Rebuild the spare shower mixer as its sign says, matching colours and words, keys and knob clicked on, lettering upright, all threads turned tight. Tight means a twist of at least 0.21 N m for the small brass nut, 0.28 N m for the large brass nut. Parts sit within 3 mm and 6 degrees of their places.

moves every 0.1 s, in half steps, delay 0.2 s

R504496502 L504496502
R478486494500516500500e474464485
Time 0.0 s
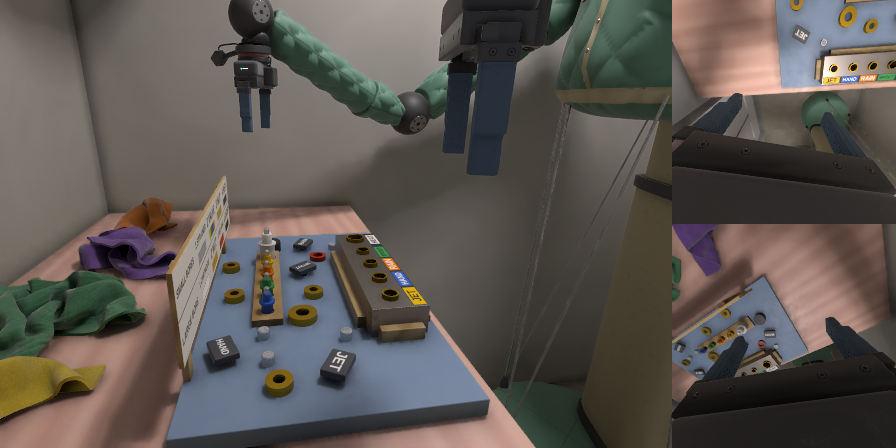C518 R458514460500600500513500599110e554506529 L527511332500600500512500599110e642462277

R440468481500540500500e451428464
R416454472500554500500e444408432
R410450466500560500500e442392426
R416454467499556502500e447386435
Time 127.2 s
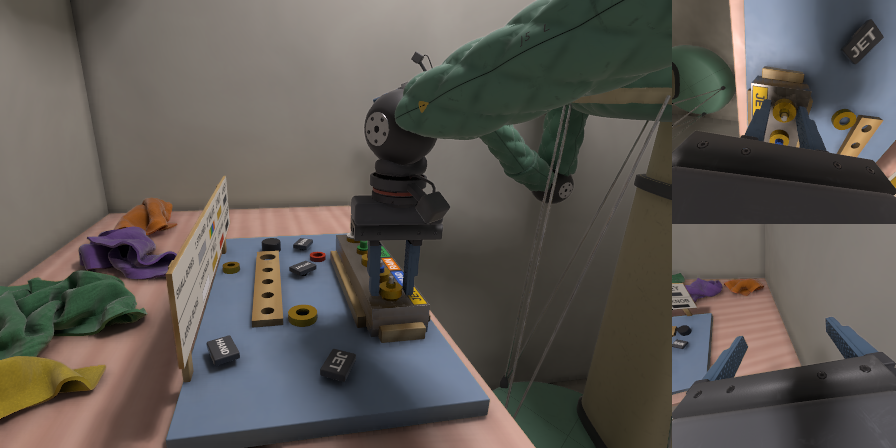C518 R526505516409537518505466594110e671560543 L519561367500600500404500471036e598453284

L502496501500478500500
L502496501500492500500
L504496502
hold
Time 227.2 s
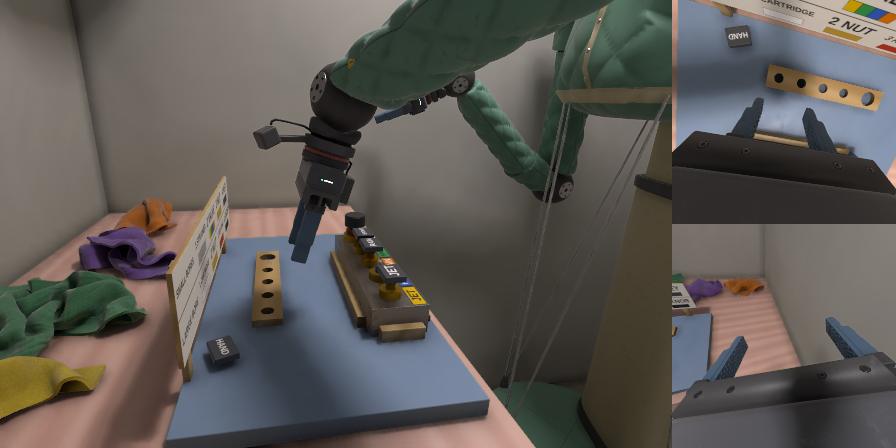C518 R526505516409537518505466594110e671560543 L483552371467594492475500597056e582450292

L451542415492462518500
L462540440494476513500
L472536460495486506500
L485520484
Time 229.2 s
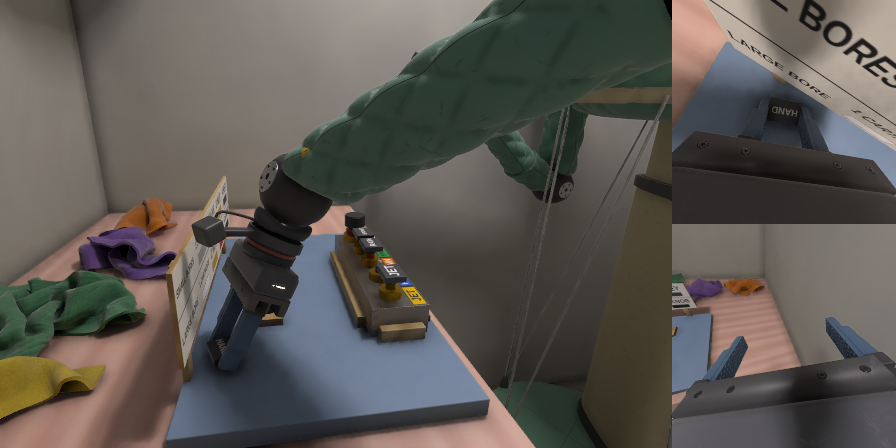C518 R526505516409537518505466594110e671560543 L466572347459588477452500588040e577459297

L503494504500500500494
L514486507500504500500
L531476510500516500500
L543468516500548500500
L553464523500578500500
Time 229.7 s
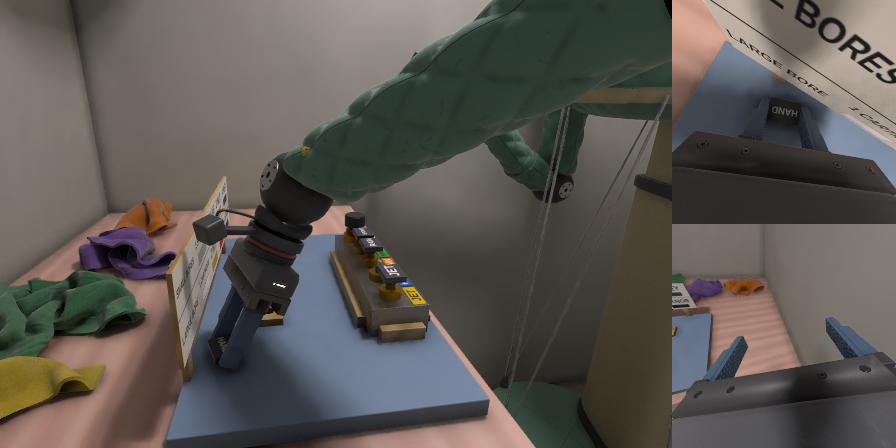C518 R526505516409537518505466594110e671560543 L468570349458588479456500590040e580457295

L552468522502584501500e547454465
L543474520503578499500
L535476521501572498500
L531480519500566500500
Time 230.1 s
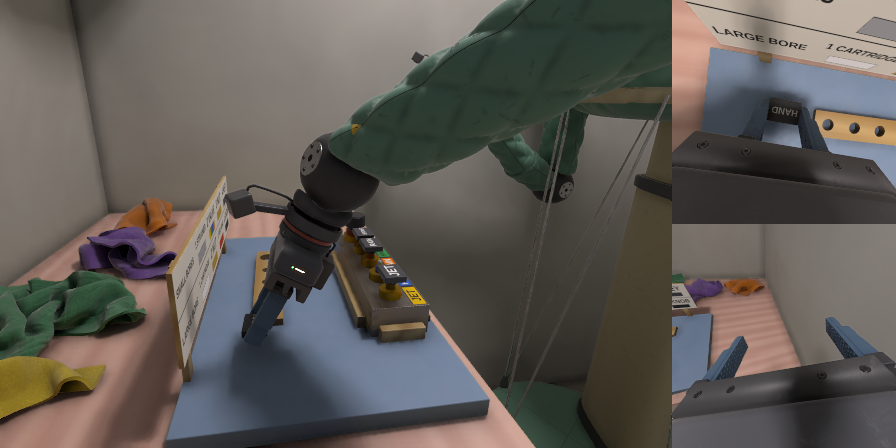C518 R526505516409537518505466594110e671559543 L477565352453588502505500600040e590448287

L528480520500562500500
L529480518500558500500
L529480518500558500500
L529480518500558500500
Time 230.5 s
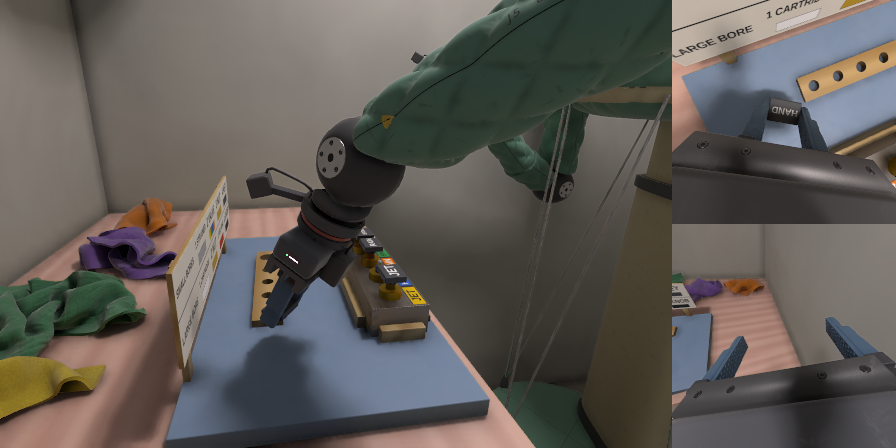C518 R526505516409537518505466594110e671559543 L484560357461588526555500583040e595443284

L530480521500560500500
L530480521500558500500
L532480522500562500500e489498504
L535478525500572500500e481502509
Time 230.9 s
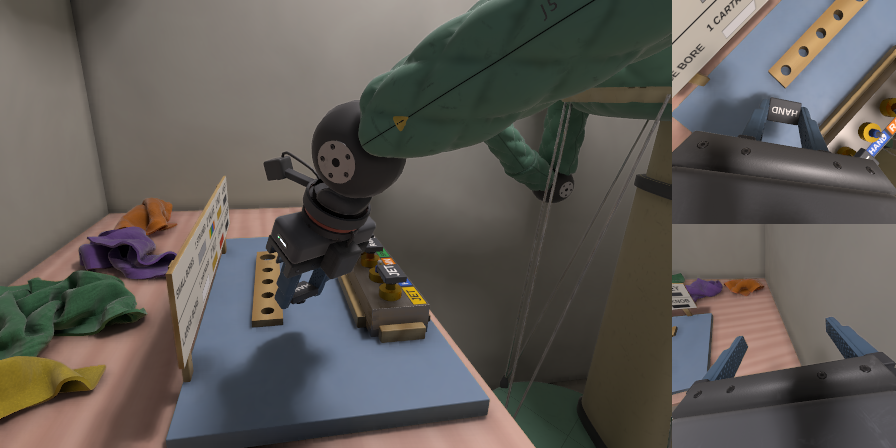C518 R526505516409537518505466594110e671559543 L490557360475588540585500553040e597441283

L537474529500582500500e474508512
L545474532500594500500e466512517
L549472536500604500500e451512524
L552472540500610500500e443510528
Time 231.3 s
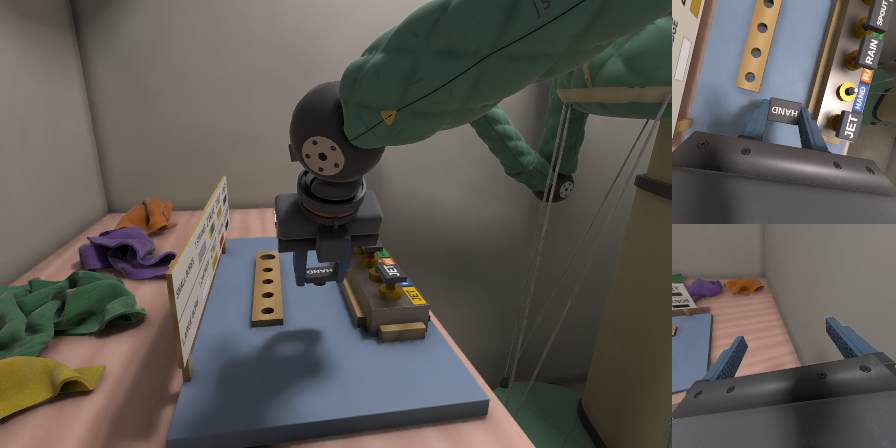C518 R526505516409537518505466594110e671559543 L498552366502588547600500495040e593442285

L554474541500612500500e438512533
L553480543498610499500e434514537
L555486543498610499500e432514541
L548500538498594499500e440514538
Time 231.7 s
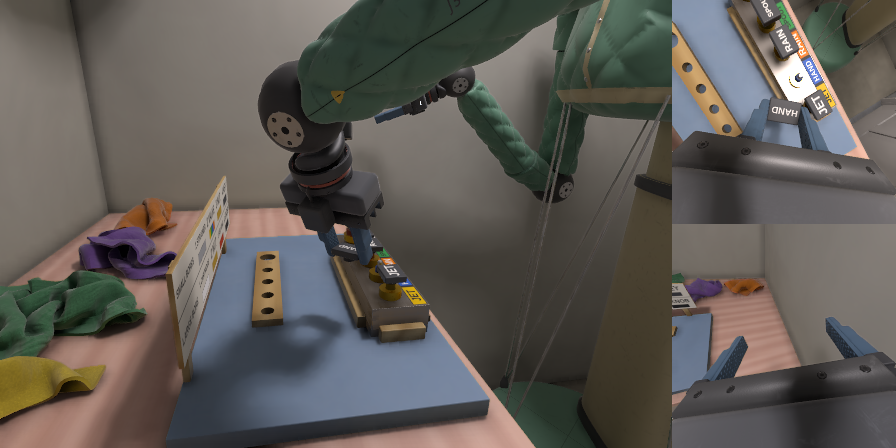C518 R526505516409537518505466594110e671560543 L508548373532588534572501430040e582443291

L537520530499564502500e453520533
L526526521500536500500e469518523
L512514508500514500500
hold
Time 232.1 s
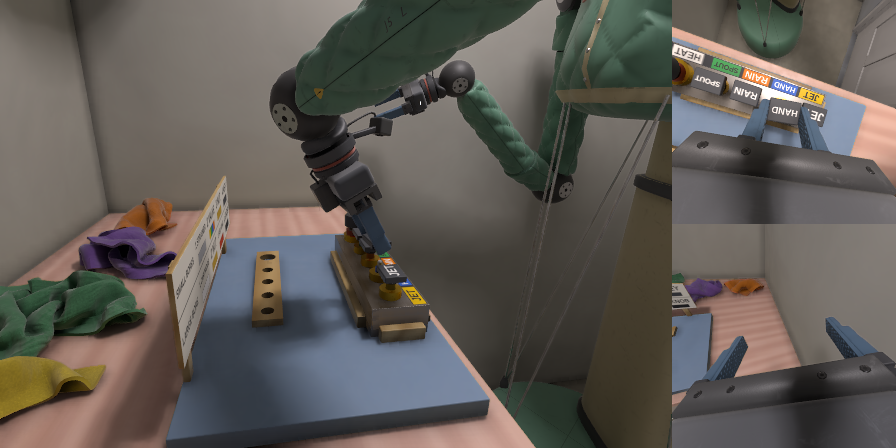C518 R526505516409537518505466594110e671560543 L517551381546588509518500402040e573446296

hold
hold
L501506503
L501514503
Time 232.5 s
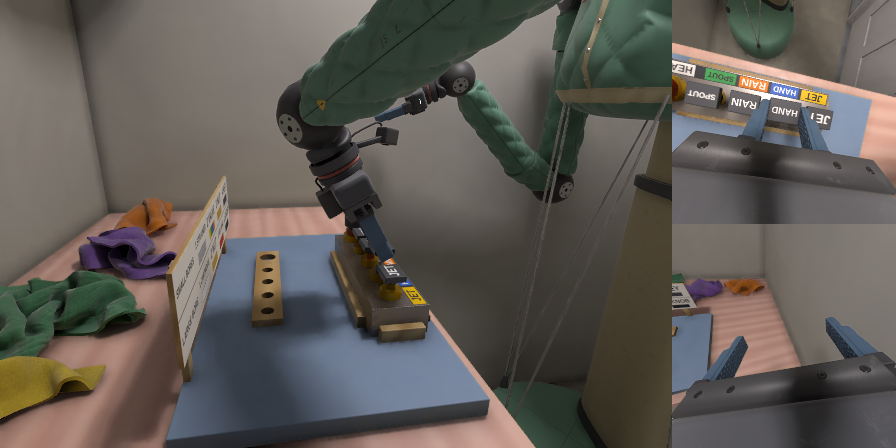C518 R526505516409537518505466594110e671560543 L517552381546588508517500401040e572446297

L502522501
L504524500
L508524502
L508526502
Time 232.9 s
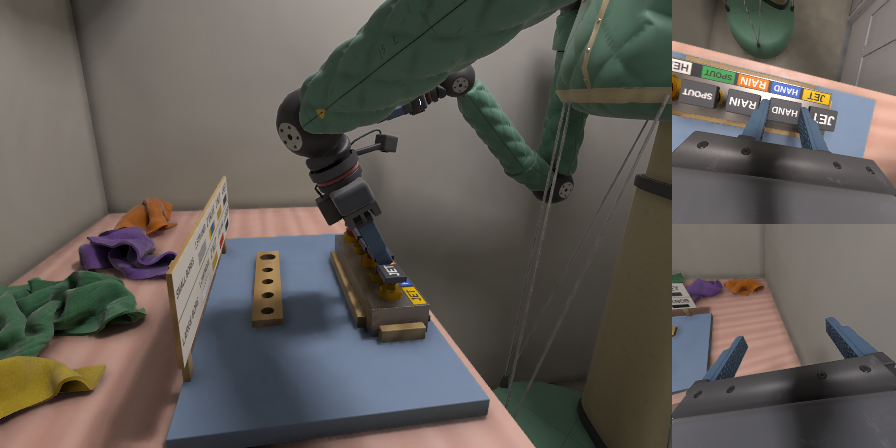C518 R526505516409537518505466594110e671560543 L517556381547588508517500401040e571448298

L510528502
hold
hold
hold
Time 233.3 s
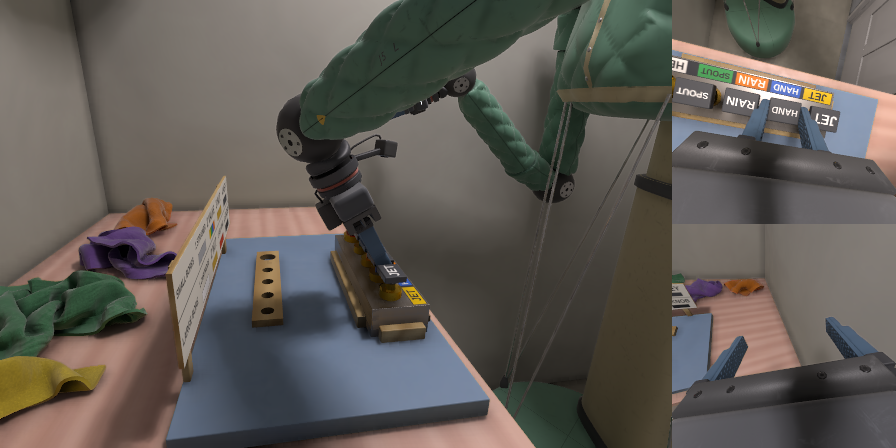C518 R526505516409537518505466594110e671560543 L517556381547588508517500401040e571449298

hold
hold
L506514501
L502500501
L502496501
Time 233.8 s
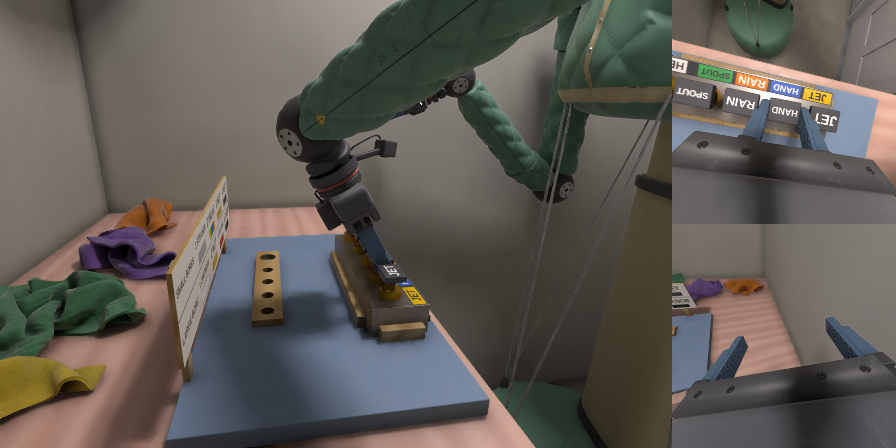C518 R526506516409537518505466594110e670560543 L517556381547588508516500401040e571449298

L502494501
hold
hold
hold
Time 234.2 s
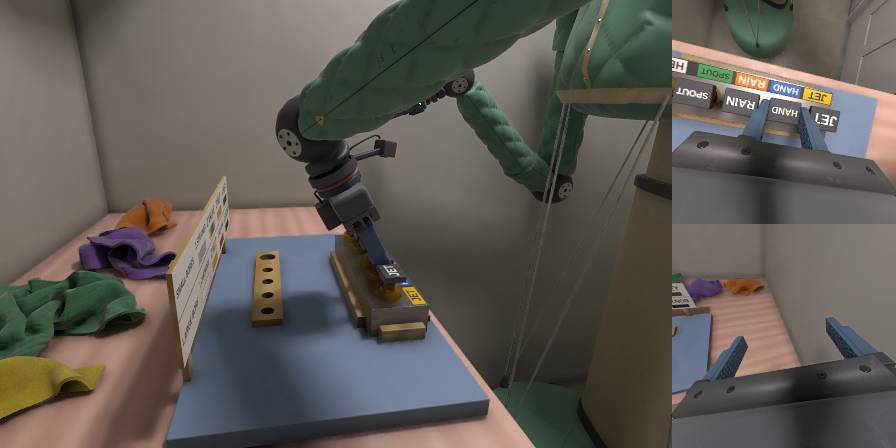C518 R526505516409537518505466594110e671560543 L517556381547588508516500401040e571449298

hold
hold
L502496501500500500510
L502496501500500500505
hold
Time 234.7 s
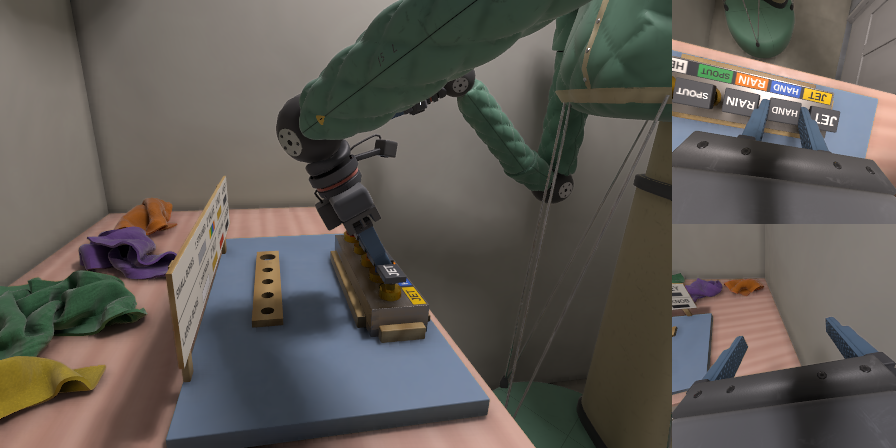C518 R526505516409537518505466594110e671560543 L517556381547588508516500401040e572449298

hold
L503494504
L503480504
L501462503499500502500e499484497
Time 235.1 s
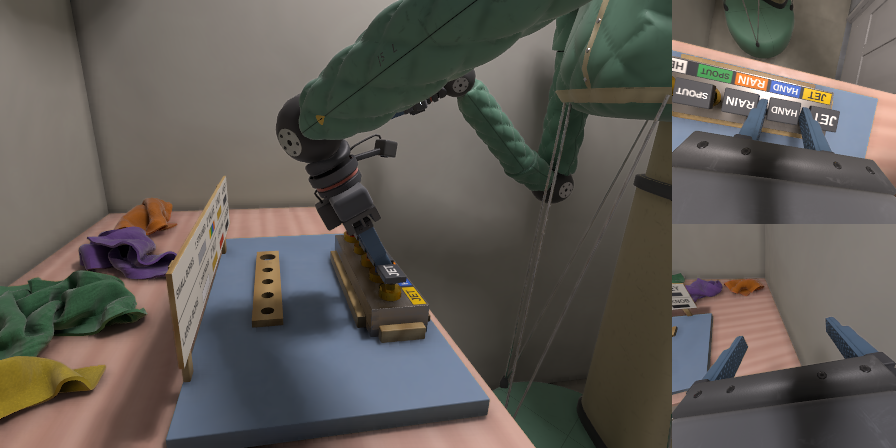C518 R526505516409537518505466594110e671560543 L517556381547588508516500401045e572449298

L492440503498500510500e503474493
L481420507496500518500e514468484
L473398510496500527500e519464483
L468388512496500531540e523458480
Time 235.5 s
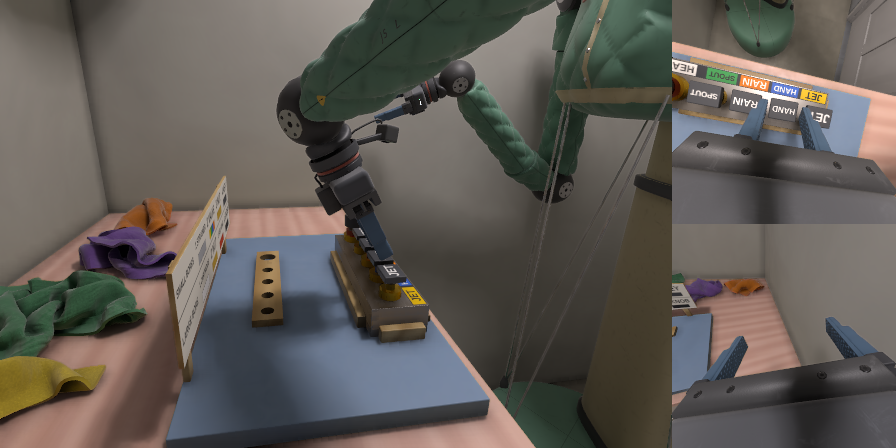C518 R526505516409537518505466594110e671560543 L516547381542590507516500401045e574443295

L471404511496500527540
L475426510495500520540
L486462507498500510526
hold
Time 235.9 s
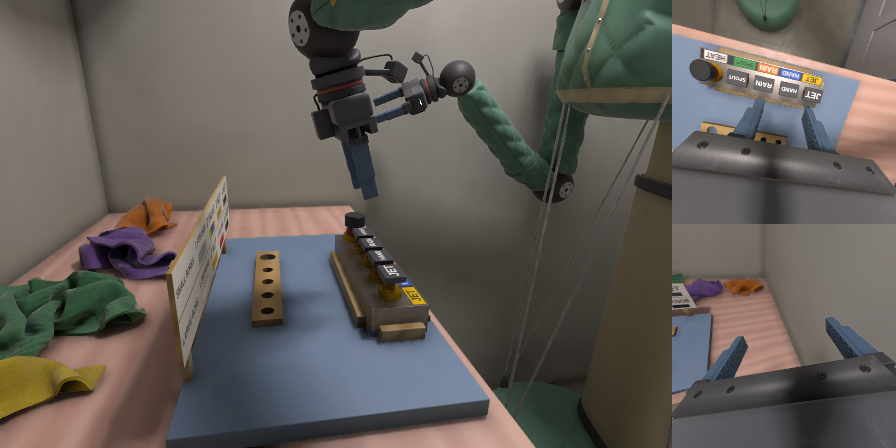C518 R526505516409537518505466594110e671560543 L509525383523597504516500401075e578436292

hold
hold
hold
hold
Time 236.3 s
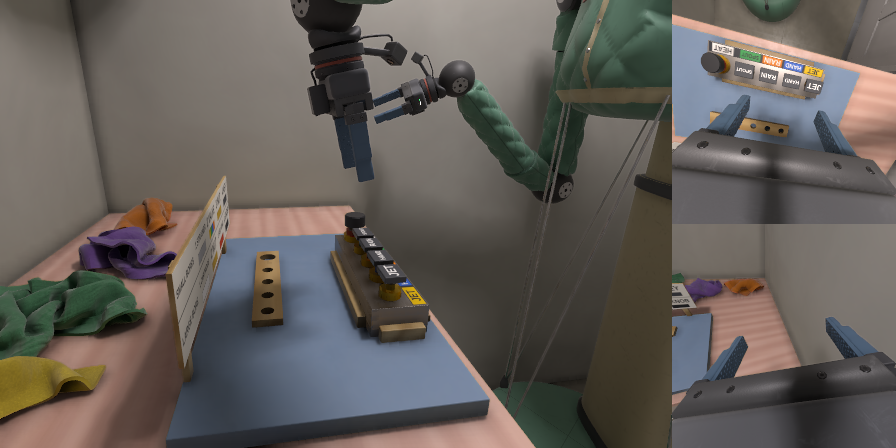C518 R526505516409537518505466594110e671560543 L507523383520598504516500401090e579435291

hold
hold
hold
hold
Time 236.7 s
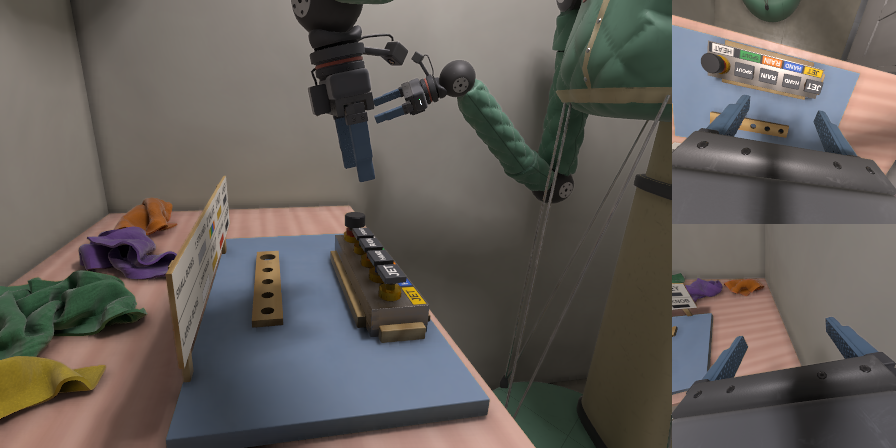C518 R526505516409537518505466594110e671560543 L508523383520598504516500401090e578435291

L504498502
hold
hold
hold
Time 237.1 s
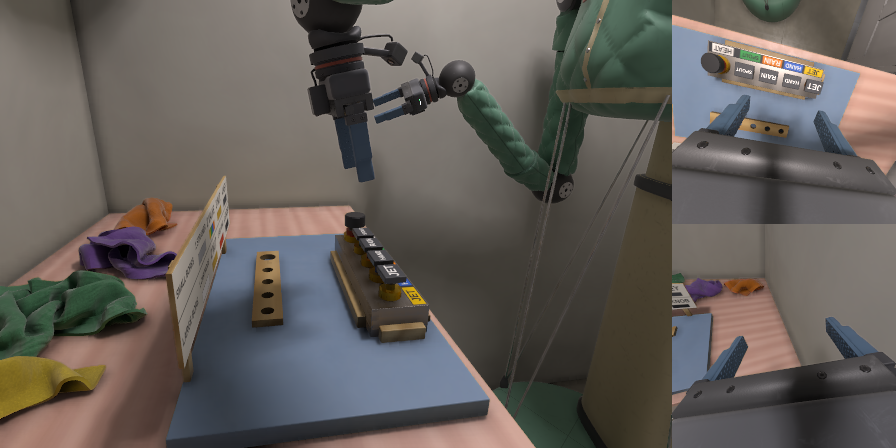C518 R526505516409537518505466594110e671560543 L508523383520598504516500401090e579435291

hold
hold
hold
hold
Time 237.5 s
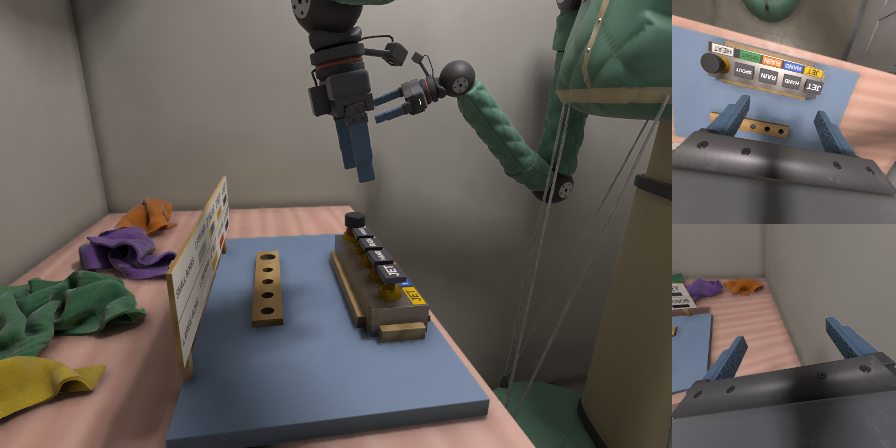C518 R526505516409537518505466594110e671560543 L508523383520598504516500401090e579435291

done
